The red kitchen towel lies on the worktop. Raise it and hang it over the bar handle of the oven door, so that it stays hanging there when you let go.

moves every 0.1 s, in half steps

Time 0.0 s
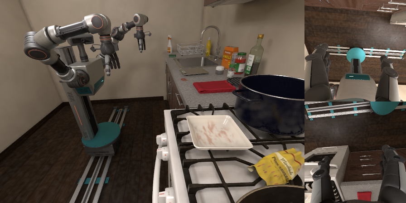C528 R439550448500600500501500600126t500425645i523574647m500574647r477574647e360511430 L475541575500600500499500400126t500576645i523426647m500426647r477426647e416507628

hold
B500497504
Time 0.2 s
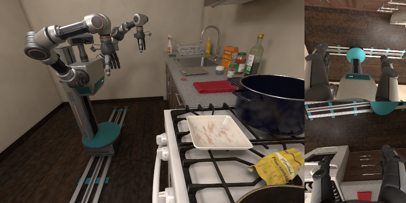C528 R439550448500600500501500600126t500425645i523574647m500574647r477574647e360511430 L475541575500600500499500400126t500576645i523426647m500426647r477426647e416507628

B500490514
B500481528
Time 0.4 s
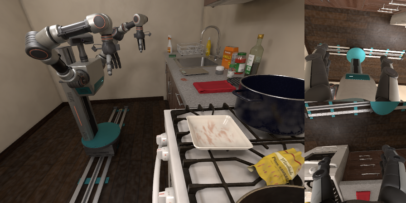C528 R442549448500600500498500600126t500425645i523574647m500574647r477574647e362511429 L474541576500600500502500400126t500576645i523426647m500426647r477426647e414507628

B500471542
B499462554
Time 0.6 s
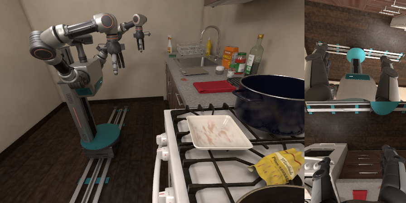C528 R450549449500600500491500600126t500425645i523574647m500574647r477574647e370511425 L473541579500600500509500400126t500576645i523426647m500426647r477426647e410507627

B497456563
B494452569
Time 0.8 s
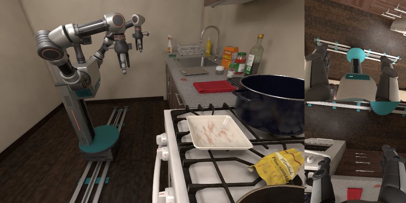C528 R460550451500600500481500598126t500425645i523574647m500574647r477574647e382511419 L470541582500600500519500402126t500576645i523426647m500426647r477426647e403507624

B491450572
B489450573
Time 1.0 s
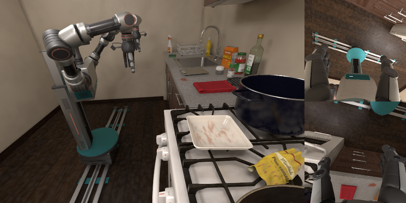C528 R469550454500600500471500596126t500425645i523574647m500574647r477574647e395511414 L464541585500600500529500404126t500576645i523426647m500426647r477426647e393507620

B487452570
B485457565
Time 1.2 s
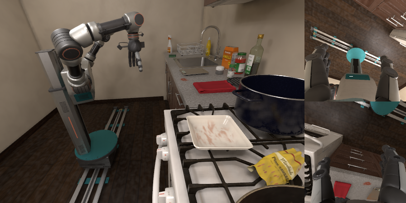C528 R476550457500600500461500592126t500425645i523574647m500574647r477574647e408511410 L458541588500600500539500408126t500576645i523426647m500426647r477426647e384507614

B485463557
B487471546
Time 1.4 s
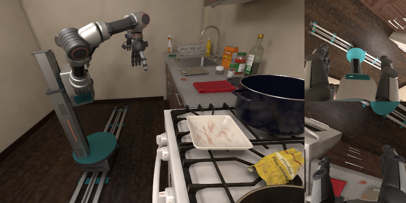C528 R481550461500600500453500588126t500425645i523574647m500574647r477574647e418511408 L451541589500600500547500412126t500576645i523426647m500426647r477426647e375507609

B489480534
B493489520
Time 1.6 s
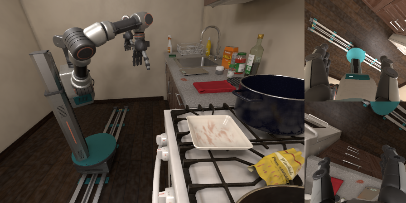C528 R483550463500600500449500586126t500425645i523574647m500574647r477574647e423511407 L447541590500600500551500414126t500576645i523426647m500426647r477426647e369507606

hold
hold
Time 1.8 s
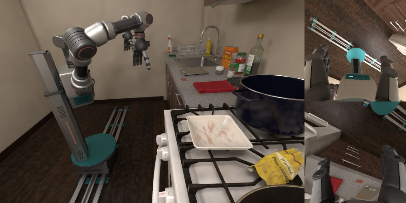C528 R483550463500600500449500586126t500425645i523574647m500574647r477574647e425511407 L447541590500600500551500414126t500576645i523426647m500426647r477426647e368507605

hold
hold
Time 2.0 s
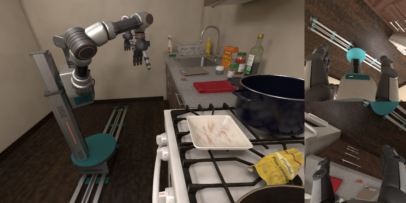C528 R483550464500600500449500586126t500425645i523574647m500574647r477574647e425511407 L447541591500600500551500414126t500576645i523426647m500426647r477426647e368507605

hold
R520504497497492496500t500504500i500496500m500496500r500496500
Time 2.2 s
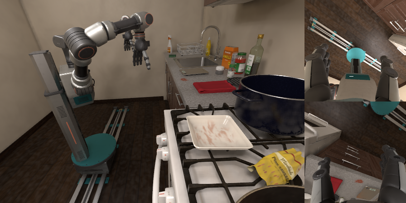C528 R483550463500600500448500585126t500425645i523574647m500574647r477574647e424511407 L447541590500600500551500414126t500576645i523426647m500426647r477426647e368507605

R546512497497480494500t500509500i500491500m500491500r500491500
R572518498495470491500t500511500i500489500m500489500r500489500
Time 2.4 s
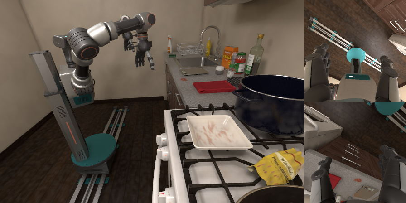C528 R489551463503600499440503580119t500431646i523567647m500567647r477567647e427512409 L447541590500600500551500414126t500576645i523426647m500426647r477426647e368507605

R590522495492462487500t500510499i500489499m500489499r500489499
R604526493492456483500t500508499i500489499m500489499r500489499
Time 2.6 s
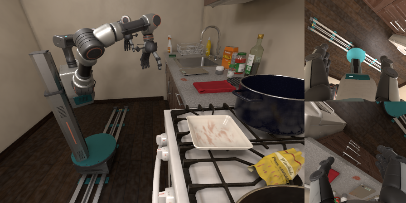C528 R500554462508600496429508570106t500437645i523560647m500560647r477560647e431513412 L447541590500600500551500414126t500576645i523426647m500426647r477426647e368507605

R612528494491452481500t500507500i500489500m500489500r500489500
R616530493491452481500t500506500i500488500m500488500r500488500
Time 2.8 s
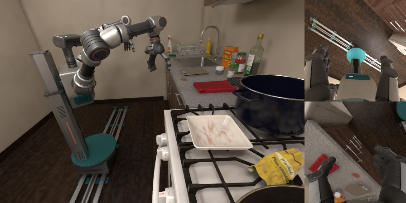C528 R513557462515599495418515556096t500440645i523554646m500554646r477554646e437514415 L447541590500600500551500414126t500576645i523426647m500426647r477426647e368507605

R618532493489454481500t500507500i500487500m500487500r500487500
R616536491491456481500t500508500i500495500m500495500r500495500
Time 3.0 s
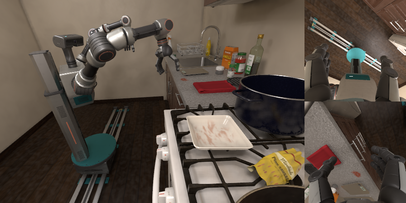C528 R526560461522597495411522540085t500444645i523546646m500546646r477546646e442517418 L447541590500600500551500414126t500576645i523426647m500426647r477426647e368507605

R614540492492458483500t500509499i500495500m500495500r500495500
R614544492492462485500t500509499i500497500m500497500r500497500
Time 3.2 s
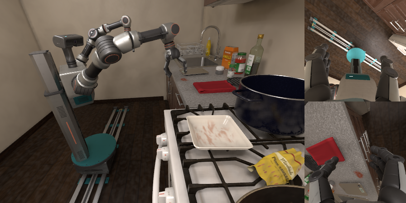C528 R538565460527596496407527526079t500448645i523545647m500545647r477545647e448521422 L447541590500600500551500414126t500576645i523426647m500426647r477426647e368507605

R612546494494466485500t500509500 L500500500
R604546493494470487500t500505500i500495500m500495500r500495500
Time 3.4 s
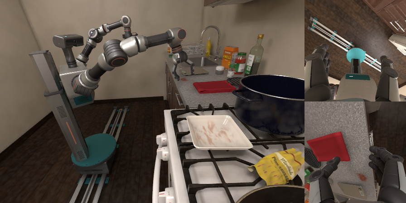C528 R550570459532595498406532514072t500453645i523543646m500543646r477543646e454525426 L447541590500600500551500414126t500576645i523426647m500426647r477426647e368507605

R590540493496474488500t500500501i500499500m500499500r500499500
R570532496497480490500t500499500
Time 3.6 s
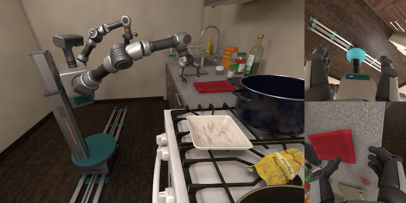C528 R559574458535594499406535505071t500453645i523541647m500541647r477541646e460531431 L447541590500600500551500414126t500576645i523426647m500426647r477426647e368507605

R550522497497488492500t500509500i500496500m500496500r500496500
R526510500499494494500t500502500i500501500m500501500r500501500
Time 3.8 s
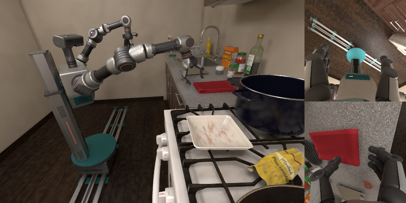C528 R564576458537593500407537501067t500456645i523540647m500540647r477540647e463535434 L447541590500600500551500414126t500576645i523426647m500426647r477426647e368507605

Rt500503500i500499500m500499500r500499500
R500500498i500502500m500502500r500502500
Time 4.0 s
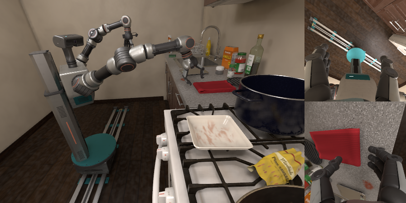C528 R564576458537593500407537500066t500457645i523540647m500540647r477540647e463535434 L447541590500600500551500414126t500576645i523426647m500426647r477426647e368507605

hold
hold
hold
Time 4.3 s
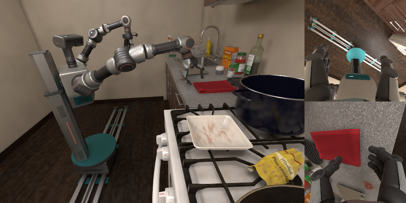C528 R564576458538593500407538500067t500457645i523541647m500541647r477541647e463535434 L447541590500600500551500414126t500576645i523426647m500426647r477426647e368507605

R500500502
R502500502
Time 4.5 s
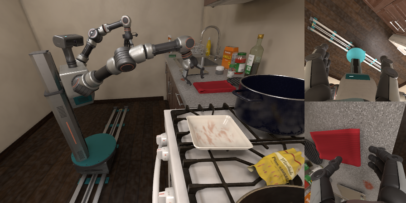C528 R564576458538593500407538500067t500457645i523541647m500541647r477541647e463535434 L447541590500600500551500414126t500576645i523426647m500426647r477426647e368507605

hold
hold
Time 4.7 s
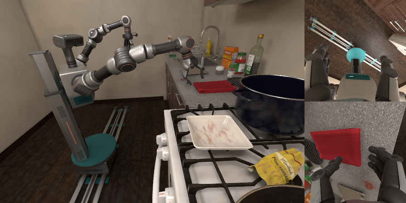C528 R564576458538593500407538500067t500457645i523541647m500541647r477541647e464535434 L447541590500600500551500414126t500576645i523426647m500426647r477426647e368507605

hold
R504514499t500502500i500497500m500497500r500497500
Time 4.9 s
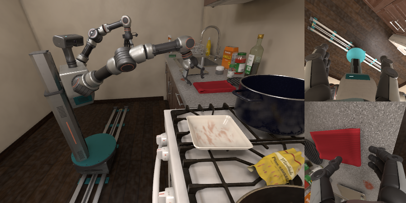C528 R564576458538593500407538500067t500457645i523541647m500541647r477541647e464535434 L447541590500600500551500414126t500576645i523426647m500426647r477426647e368507605

R510528499t500505500i500495500m500495500r500495500
R514538498
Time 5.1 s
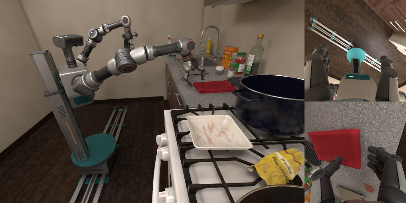C528 R566580458538593500407538500062t500459645i523539647m500539647r477539647e464537435 L447541590500600500551500414126t500576645i523426647m500426647r477426647e368507605

R514540498t500505500i500495500m500495500r500495500
R512532498500498500500t500505500i500495500m500495500r500495500
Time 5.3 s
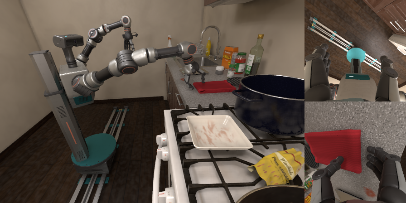C528 R567585458537593500407537500057t500461645i523536647m500536647r477536647e465539435 L447541590500600500551500414126t500576645i523426647m500426647r477426647e368507605

R508524499t500505500i500495500m500495500r500495500
R504514499t500505500i500495500m500495500r500495500
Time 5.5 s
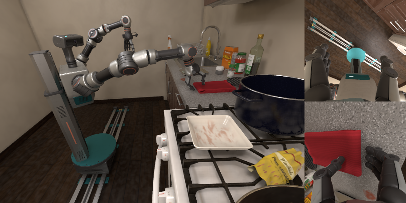C528 R568587458537593500407537500052t500464645i523533647m500533647r477533647e466540435 L447541590500600500551500414126t500576645i523426647m500426647r477426647e368507605

Rt500505500i500495500m500495500r500495500
R500502500t500506500i500495500m500495500r500495500
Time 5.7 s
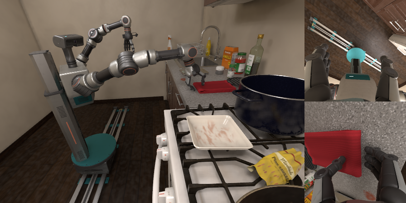C528 R568587458537593500407537500047t500466645i523531647m500531647r477531647e466540435 L447541590500600500551500414126t500576645i523426647m500426647r477426647e368507605

Rt500506500i500495500m500495500r500495500
Rt500506500i500495500m500495500r500495500
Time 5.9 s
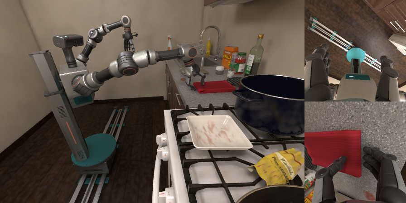C528 R568587458538593500407538500041t500470645i523528647m500528647r477528647e466540435 L447541590500600500551500414126t500576645i523426647m500426647r477426647e368507605

R500502500t500506500i500495500m500495500r500495500
Rt500506500i500495500m500495500r500495500
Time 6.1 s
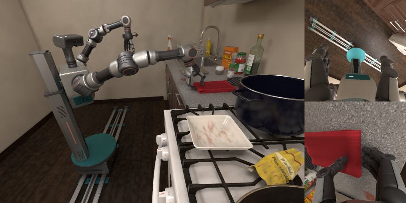C528 R568588458537593500407538500035t500473645i523525647m500525647r477525647e466540435 L447541590500600500551500414126t500576645i523426647m500426647r477426647e368507605

Rt500506500i500495500m500495500r500495500
R500502500t500506500i500495500m500495500r500495500
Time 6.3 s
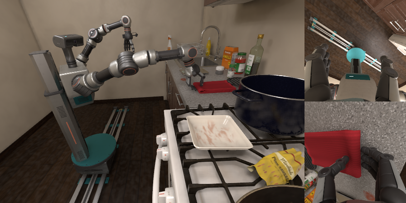C528 R568588458538593500407538500029t500476645i523522647m500522647r477522647e466541435 L447541590500600500551500414126t500576645i523426647m500426647r477426647e368507605

Rt500506500i500495500m500495500r500495500
R500502500t500506500i500495500m500495500r500495500
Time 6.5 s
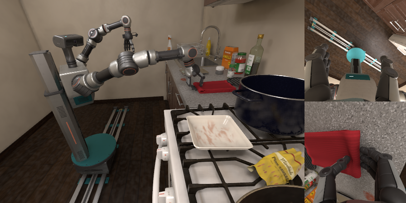C528 R568588458538593500407538500023t500479645i523519647m500519647r477519647e466541435 L447541590500600500551500414126t500576645i523426647m500426647r477426647e368507605

R500502500t500506500i500495500m500495500r500495500
Rt500506499i500495500m500495500r500495500
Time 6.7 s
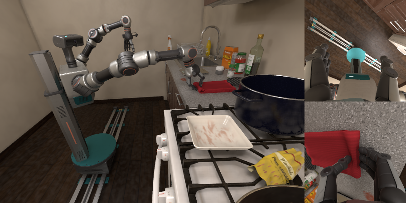C528 R568588458538593500407538500017t500482646i523517647m500517647r477517647e466541435 L447541590500600500551500414126t500576645i523426647m500426647r477426647e368507605

R500502500t500507499i500495500m500495500r500495500
Ri500495500m500495500r500495500
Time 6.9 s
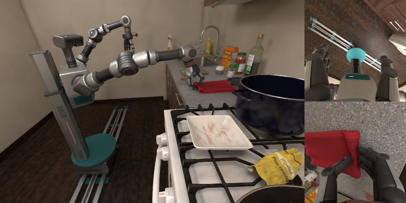C528 R568588458538593500407538500013t500484645i523514647m500515647r477514647e466541435 L447541590500600500551500414126t500576645i523426647m500426647r477426647e368507605

R500504500t500506500i500495500m500494500r500495500
Rt500506500i500495500m500494500r500495500
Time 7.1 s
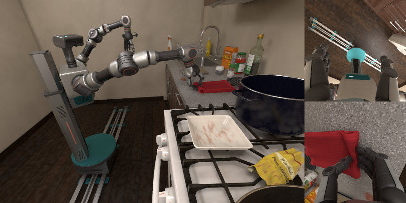C528 R568588458538593500407538500011t500485646i523512647m500513647r477511647e466541435 L447541590500600500551500414126t500576645i523426647m500426647r477426647e368507605

Rt500502500i500494500m500493500r500494500
R502504500t500501499i500494500m500492499r500494500
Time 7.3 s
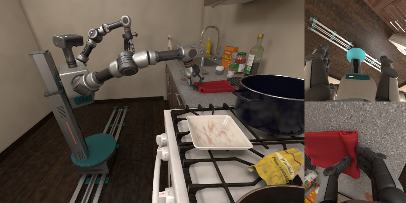C528 R568588458538593500407538500010t500485647i523509647m500512648r477509647e466541434 L447541590500600500551500414126t500576645i523426647m500426647r477426647e368507605

Ri500494499m500491498r500494499
Ri500493499m500496498r500494499
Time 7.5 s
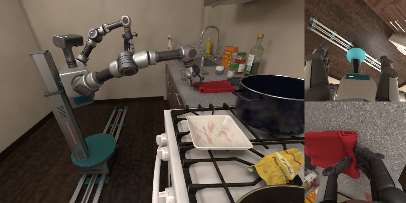C528 R568588458538593500407538500009t500483646i523506647m500509648r477506647e466541435 L447541590500600500551500414126t500576645i523426647m500426647r477426647e368507605

Ri500494499r500494499
Rt500508497i500498499m500494498r500498499
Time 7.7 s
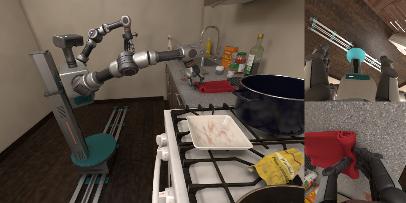C528 R568589458538593500407538500009t500483646i523503647m500510648r477503647e466541435 L447541590500600500551500414126t500576645i523426647m500426647r477426647e368507605

R500502500t500518492i500494496m500488495r500494496
Rt500527486i500489494m500483493r500489494
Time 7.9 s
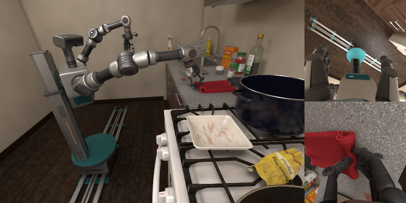C528 R568589458538593500407538500007t500485645i523502645m500509648r477502645e466541434 L447541590500600500551500414126t500576645i523426647m500426647r477426647e368507605

R496486499t500529484i500488494m500482492r500488494
R491466495500500498500
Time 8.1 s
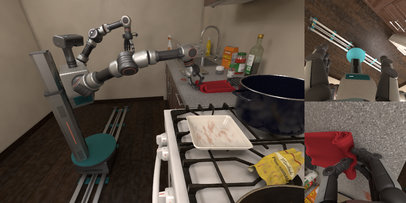C528 R567587458538593500407538500006t500486645i523499644m500509647r477498644e466540434 L447541590500600500551500414126t500576645i523426647m500426647r477426647e368507605

R485442494
R481422493499502496500e483472492
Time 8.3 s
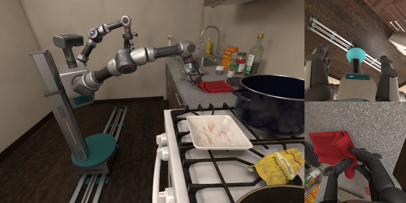C528 R566580457539592500408539500005t500487645i523498644m500510647r477498644e464537433 L447541590500600500551500414126t500576645i523426647m500426647r477426647e368507605

R474402490e477464491
R467392484499500496500e472456490
